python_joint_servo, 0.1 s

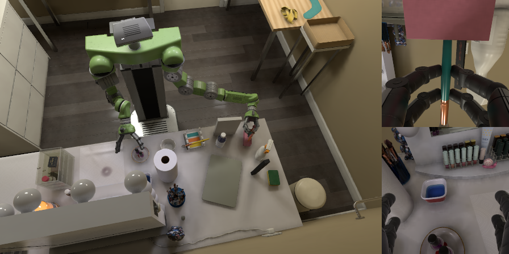R joints -22 -48 69 119 130 100 -99, 474 -125 181, 86 0 -52, -7 -99 -12, 126, tips 18 -74 147, 18 74 147, -18 74 147, -18 -74 146. L joints 75 28 38 19 128 -116 -146, 462 642 109, 94 -34 0, 34 94 0, 6, tips 19 11 146, 18 -10 146, -18 -10 146, -18 11 146. Torso joints 531. Base. Camera 990 95 1472, -42 11 -90, 19 98 3
right.servo_j([-0.379, -0.839, 1.196, 2.085, 2.277, 1.748, -1.724])
right.gripper.move(0.126)
right.move_thumb(0.018, -0.074, 0.147)
right.move_index(0.018, 0.074, 0.147)
right.move_middle(-0.018, 0.074, 0.147)
right.move_ring(-0.018, -0.074, 0.146)
left.servo_j([1.303, 0.497, 0.655, 0.333, 2.240, -2.032, -2.555])
left.gripper.move(0.006)
left.move_thumb(0.019, 0.011, 0.146)
left.move_index(0.018, -0.010, 0.146)
left.move_middle(-0.018, -0.010, 0.146)
left.move_ring(-0.018, 0.011, 0.146)
torso.move(0.531)
base.move(0.000, 0.000, 0.000)

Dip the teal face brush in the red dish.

right.servo_j([-0.378, -0.839, 1.196, 2.085, 2.277, 1.748, -1.724])
right.move_middle(-0.018, 0.073, 0.147)
left.servo_j([1.302, 0.469, 0.719, 0.361, 2.246, -2.032, -2.490])
left.gripper.move(0.000)
left.move_thumb(0.019, -0.012, 0.134)
left.move_index(0.018, 0.021, 0.127)
left.move_middle(-0.018, 0.021, 0.127)
left.move_ring(-0.018, -0.021, 0.126)
